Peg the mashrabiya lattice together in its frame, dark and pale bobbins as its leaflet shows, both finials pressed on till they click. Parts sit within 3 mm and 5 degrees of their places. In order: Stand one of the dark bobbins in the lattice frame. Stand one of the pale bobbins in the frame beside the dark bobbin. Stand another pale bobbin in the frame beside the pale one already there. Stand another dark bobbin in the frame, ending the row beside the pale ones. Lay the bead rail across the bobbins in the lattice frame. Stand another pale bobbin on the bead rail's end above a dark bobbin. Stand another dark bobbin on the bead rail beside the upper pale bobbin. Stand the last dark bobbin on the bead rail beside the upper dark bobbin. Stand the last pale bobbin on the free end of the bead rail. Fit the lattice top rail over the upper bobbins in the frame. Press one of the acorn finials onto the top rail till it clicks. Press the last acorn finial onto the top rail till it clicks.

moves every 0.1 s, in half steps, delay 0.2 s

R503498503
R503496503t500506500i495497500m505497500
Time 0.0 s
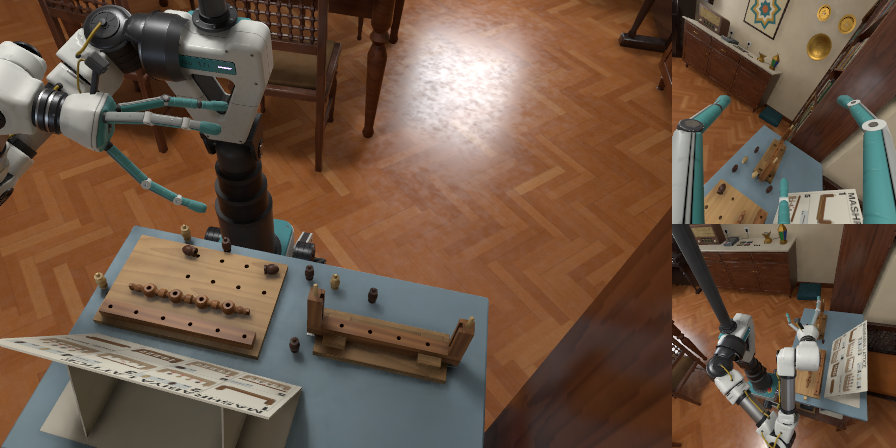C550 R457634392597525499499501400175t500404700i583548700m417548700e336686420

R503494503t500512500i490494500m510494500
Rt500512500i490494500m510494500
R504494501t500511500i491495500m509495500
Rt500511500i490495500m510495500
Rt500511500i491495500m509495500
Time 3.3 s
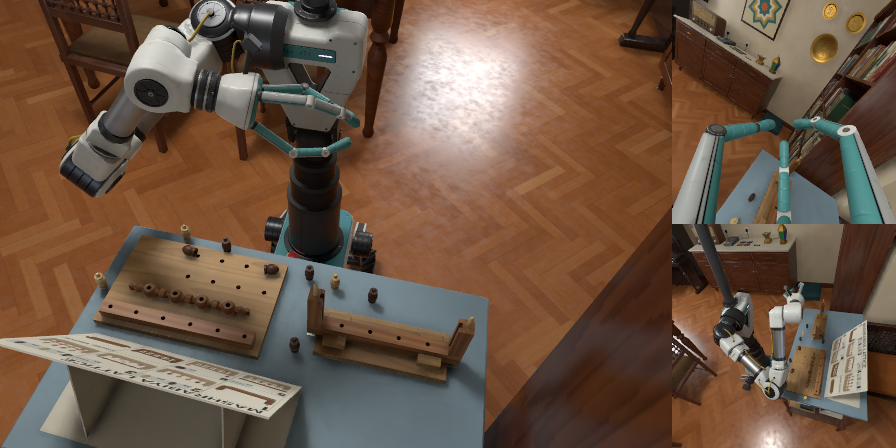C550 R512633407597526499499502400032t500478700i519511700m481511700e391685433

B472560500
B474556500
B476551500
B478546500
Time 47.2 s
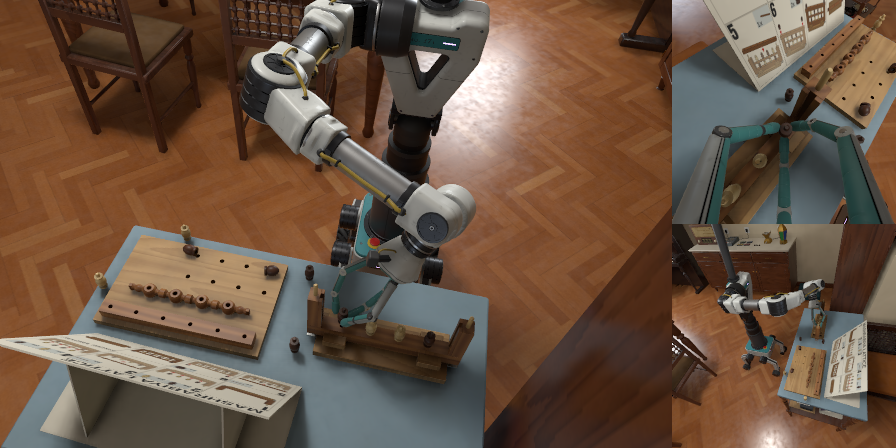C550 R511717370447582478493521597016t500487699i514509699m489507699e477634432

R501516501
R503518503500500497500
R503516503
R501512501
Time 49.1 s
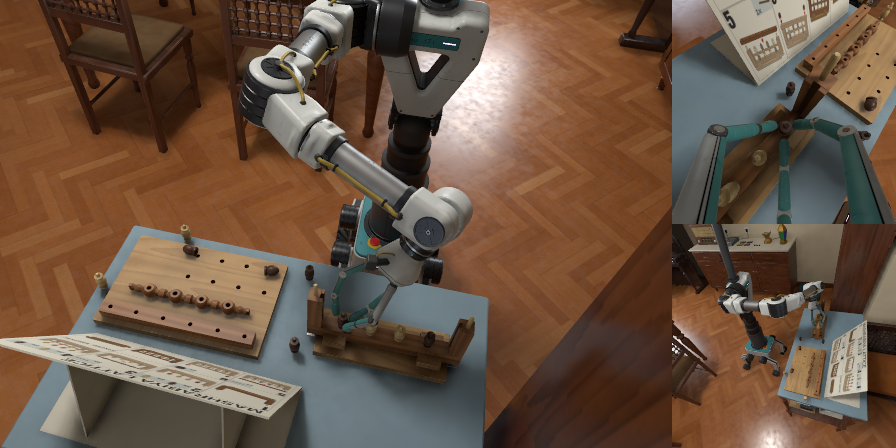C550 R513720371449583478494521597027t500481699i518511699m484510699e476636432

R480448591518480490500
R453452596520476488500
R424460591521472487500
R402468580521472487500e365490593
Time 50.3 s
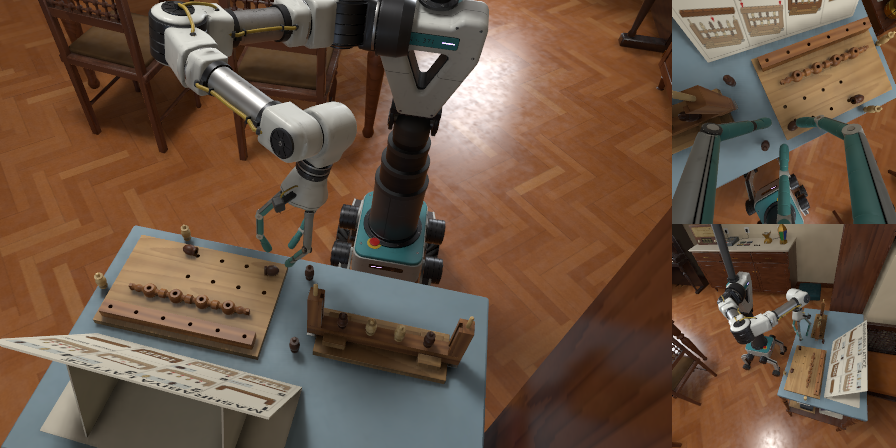C550 R478707399475596486456501590044t500472700i524514699m476514700e430633469

R370530465511468483500
R380536452510468484500
R398544442508468486500e500524494
R416546437507472487500
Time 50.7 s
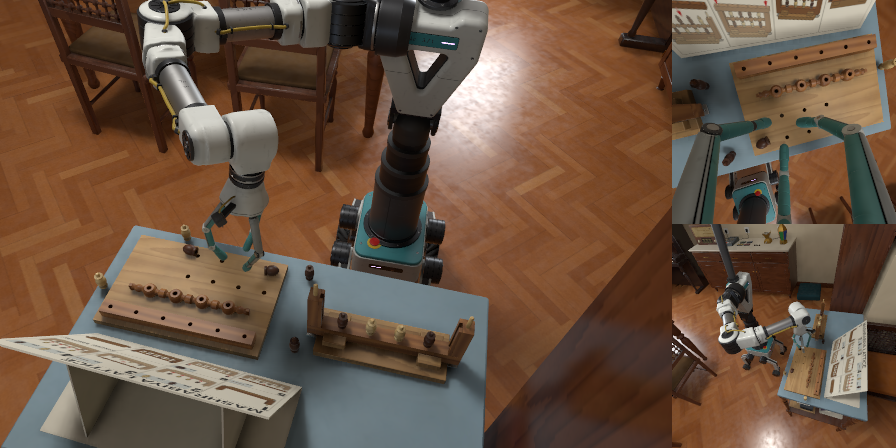C550 R456711397487599491440500580044t500472700i524514699m476514700e422639481

R442542445504478490500
R464536457501484493500
R482524475
R494512489
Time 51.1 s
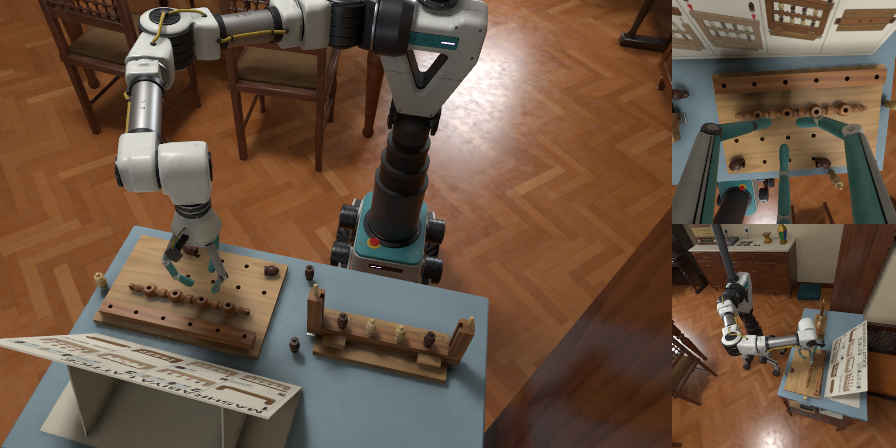C550 R442719387497600495428501570044t500472700i524514699m476514700e423643478

hold
hold
R503498500
R501498501500500500500
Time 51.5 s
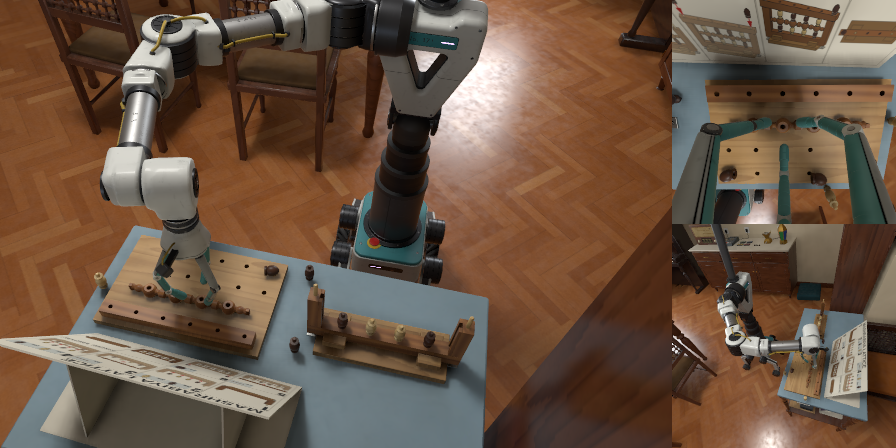C550 R439722384499600494426503567044t500472700i524514699m476514700e424644476

hold
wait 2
R503508500501500499500
R503522497504500498500
R503536497506498497500
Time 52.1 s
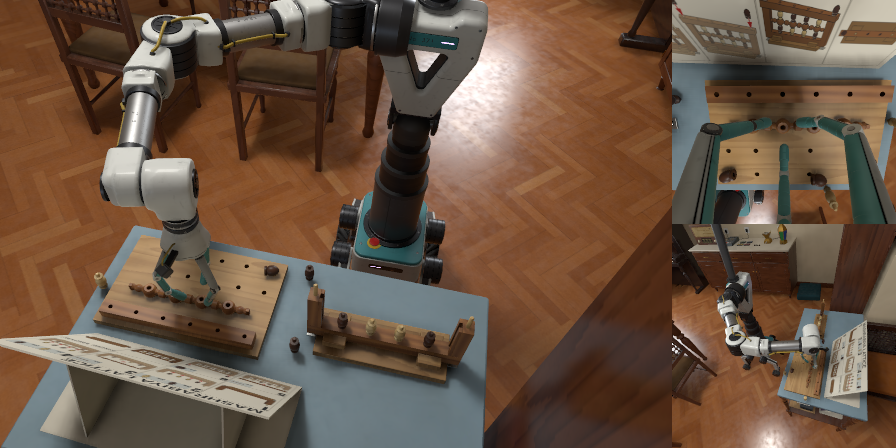C550 R439722384499600494426503567044t500472700i524514699m476514700e424645476

R503542497
R501534499
R503524500
hold
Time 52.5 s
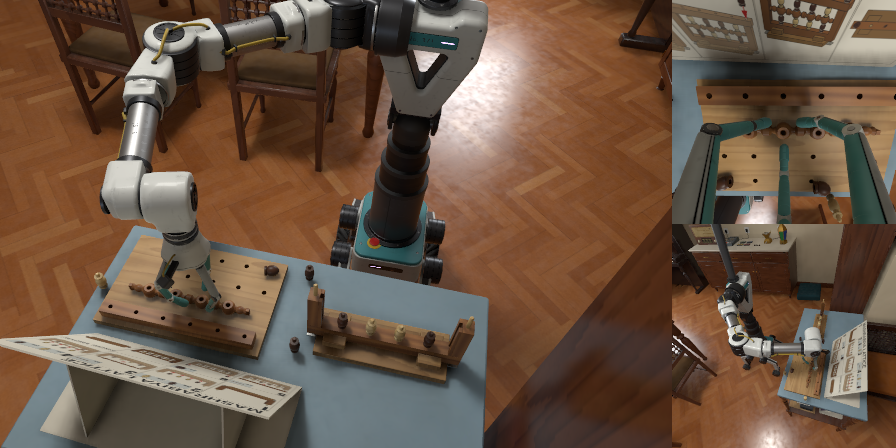C550 R439728383500600497425502566044t500472700i524514699m476514700e425647474

hold
hold
Rt500503500i498499500m503498500
Rt500506500i496498500m505497500
hold
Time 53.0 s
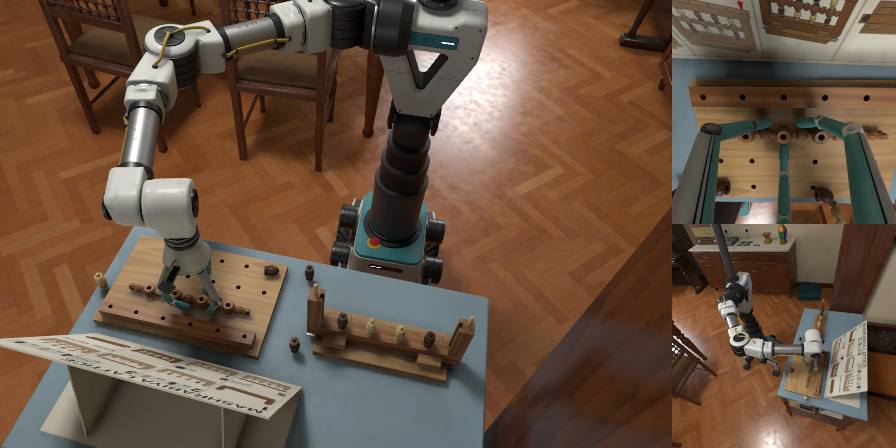C550 R439731383500600497425502566043t500472700i524514699m476514700e425648473

Rt500506500i496498500m505497500
Rt500506500i496498500m505497500
Rt500506500m505497500
Rt500506499i496498500m500500499
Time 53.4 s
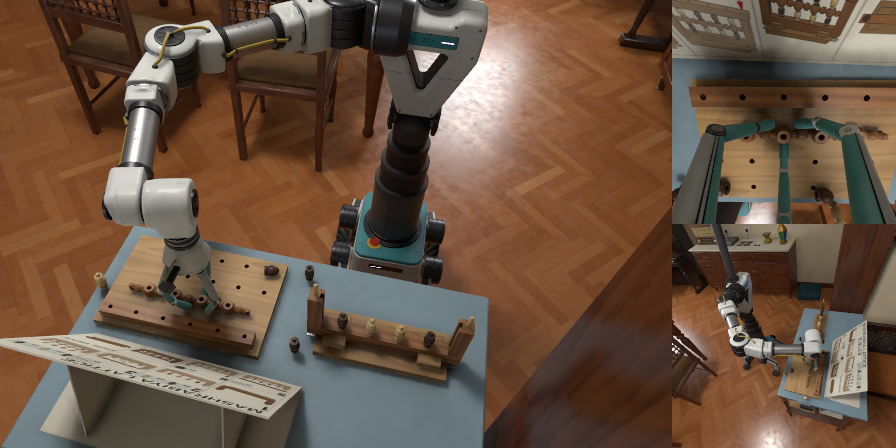C550 R439731383500600497425502566030t500479700i520511699m481511700e425648473

Rt500506499i496498500m500500499
Rt500501500i496498500
Ri496498500
Rt500501500i500499500
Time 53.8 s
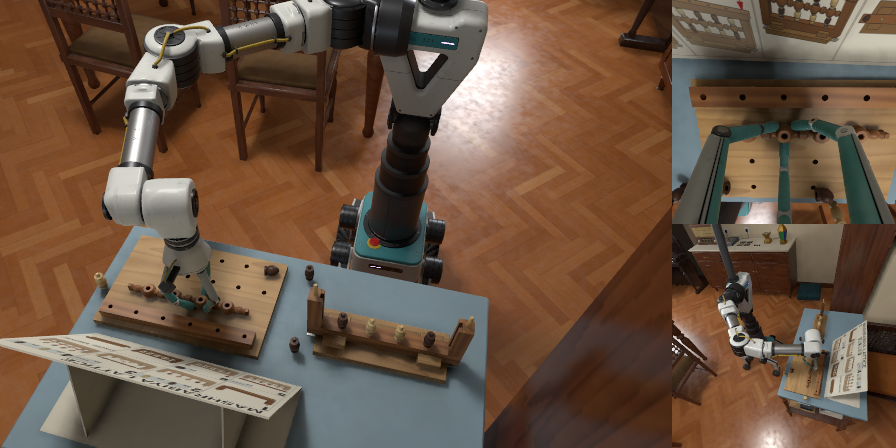C550 R439731383500600497425502566024t500485699i516509699m481511700e425648473

Rt500508497i491495497m510494497
Rt500516494i483490492m519489493
Rt500519492i476487489m525485489
Rm526485489
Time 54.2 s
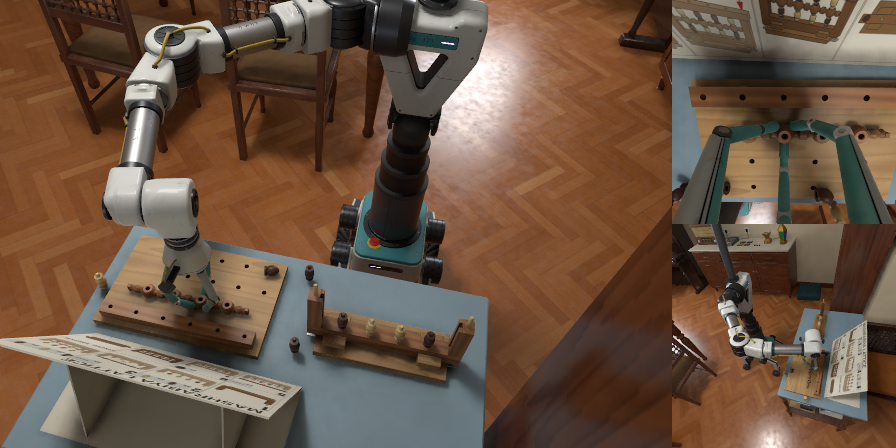C550 R439731383500600497425502566022t500486699i514508699m481511700e425648473

Rt500516494i478489491
Rm525485490
hold
hold
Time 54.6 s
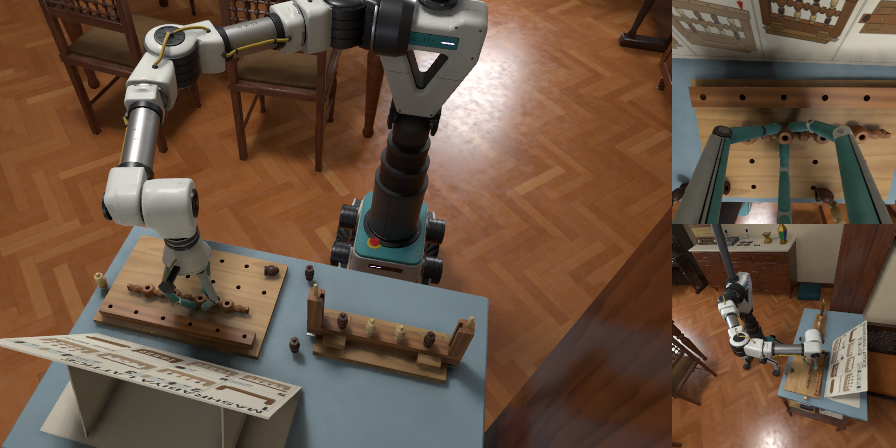C550 R439731383500600497425502566018t500489698i512506698m482511699e425648473

R503494503
R503488503
R504476504
R507460507t500515495i478490491
R519438512
R532418516
R554406518i477491491m525484489
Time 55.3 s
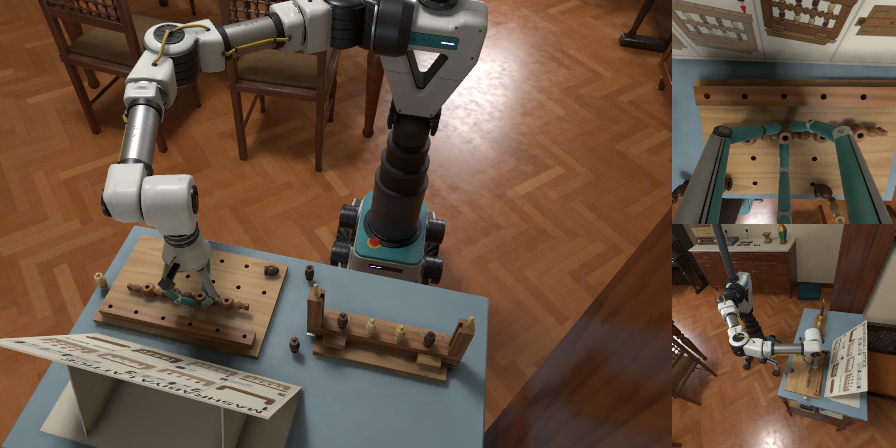C550 R440728383500600497425502566018t500489698i512506698m482511699e425647474

R573400517
R591404515503500500500e514460486
R602410509
R612416501
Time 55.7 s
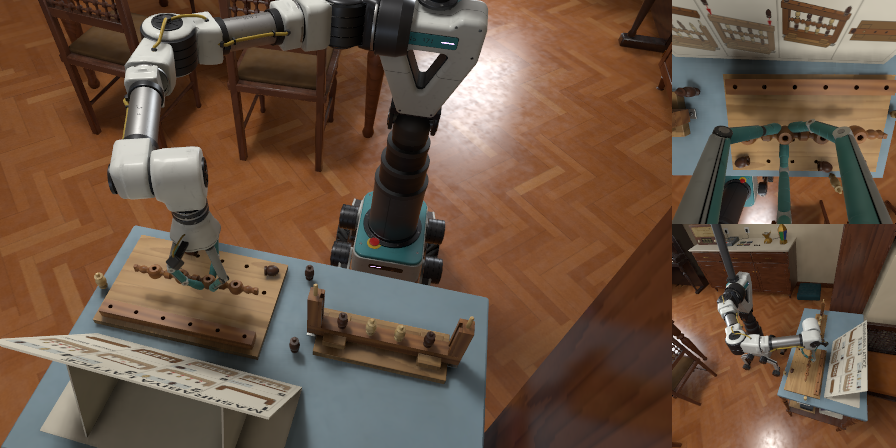C550 R447714386500600496425503566018t500489698i512507698m481511699e425642475

R617422496m526486489
R621428491
R623432487
R626438484503500500500
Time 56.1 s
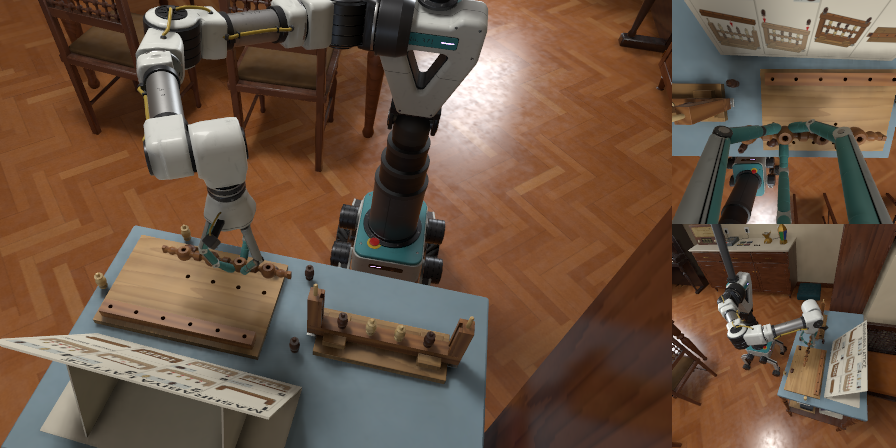C550 R466699386500600498425502566018t500489698i512507698m481511699e431634467

R627442483
R628446478e569466436
R630450477e573464440
R629454474
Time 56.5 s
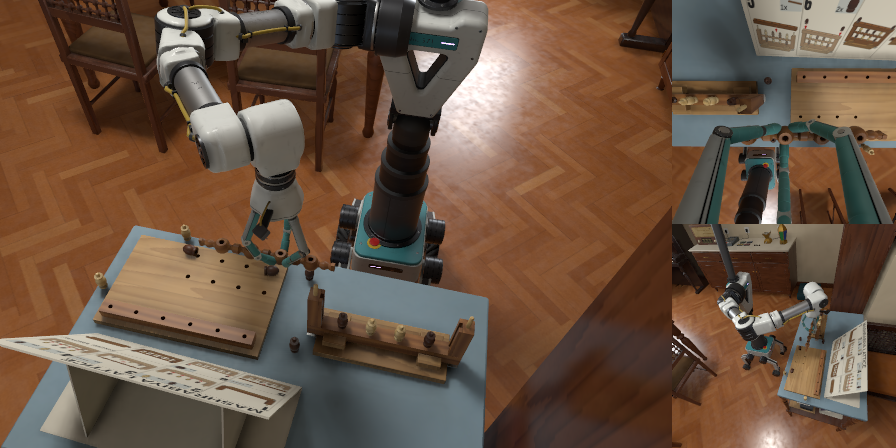C550 R484690383500600499425501566018t500489698i512507698m482511699e438630460

R631460473i478492491m527486488
R631468467
R632476463
R629488457500500500500t499514496
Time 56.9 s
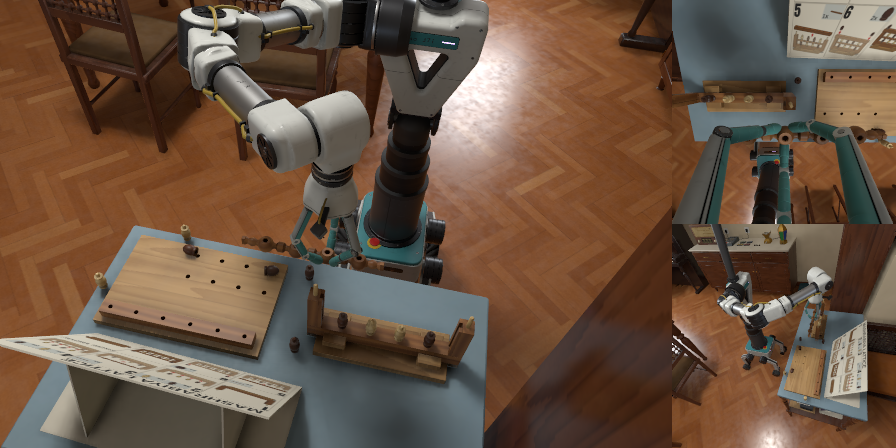C550 R504683379500600499425501566018t500489698i512507698m482511699e451624449

R622502453
R605520451500500500500
R585534451
R561540459
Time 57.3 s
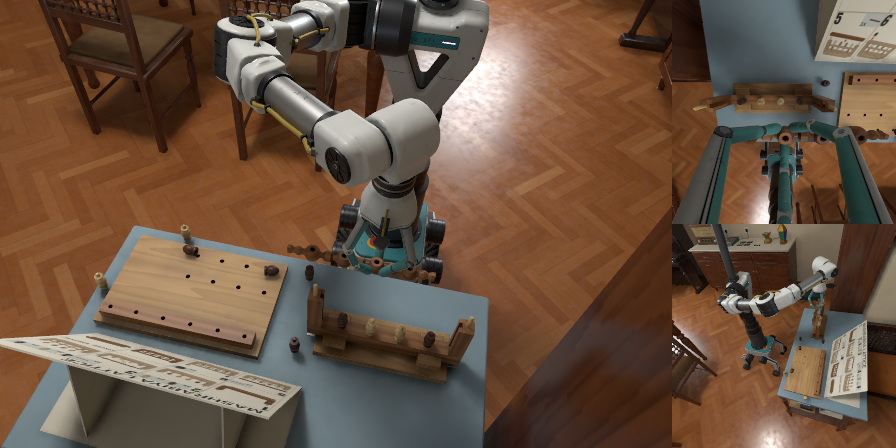C550 R527681371500600500425500566018t500489698i512508698m482511699e472623437

R539540471
R521528484
R508516494
hold
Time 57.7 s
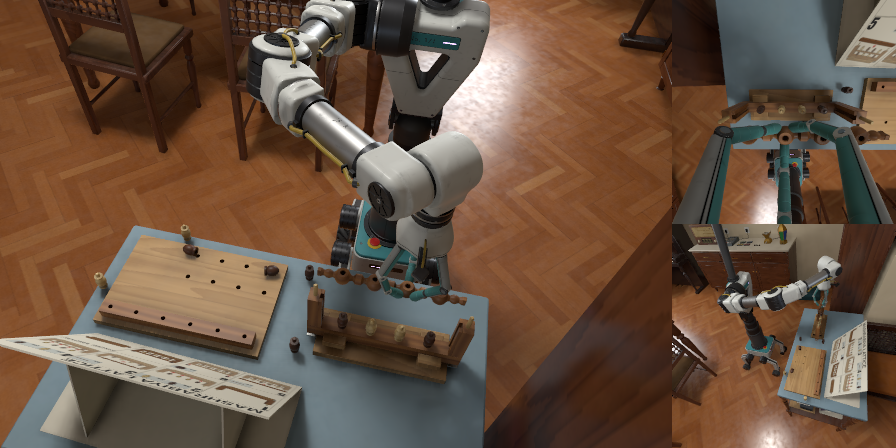C550 R537687365500600500425500566018t500489698i512508698m482511699e480626433

Rt499514495i477492491m527485488
hold
hold
hold
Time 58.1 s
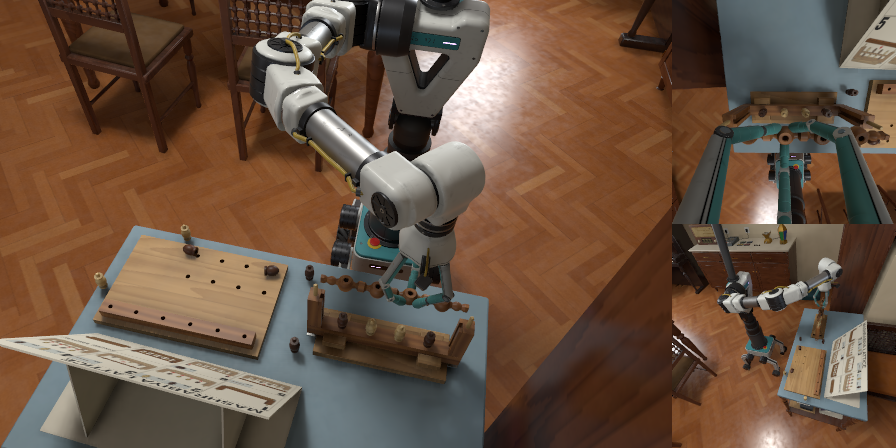C550 R538689363500600500425500566018t500489698i512508698m482511699e481627432

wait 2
R503500500503500500500
R503504497506500500500
R503508494511498500500t499513496i477493492m528486488
R504512493514498500500
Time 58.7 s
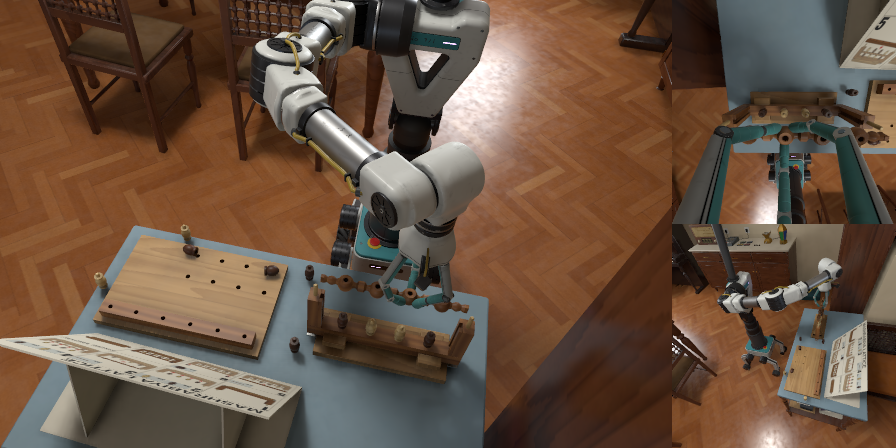C550 R537689363500600500425500566018t500489698i511508698m482511699e481627432

R506518494513498498500
R504526496510500498500
R503534497506500500500
R501538499
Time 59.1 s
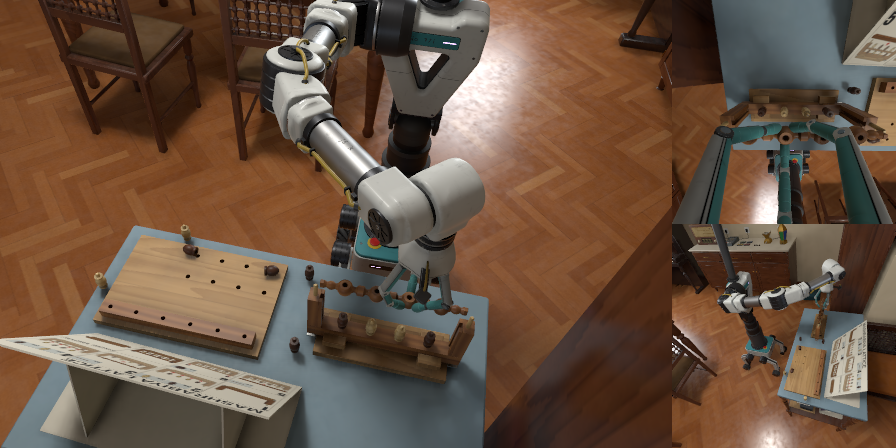C550 R538692362501600507425496566018t500489698i512508699m482512699e486630430

R501532501
R503524503
R503520503
R503518503
